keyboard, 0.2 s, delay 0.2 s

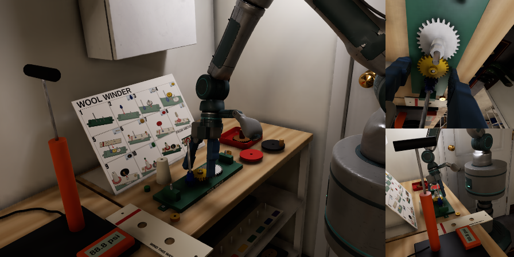R 22 470 823, -9 93 -35, 77 -16 -62, 76. Base. Camera 517, -2 37 93, 100 6 0

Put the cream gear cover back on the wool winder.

> d16 r17 s23 e5 l1 z13
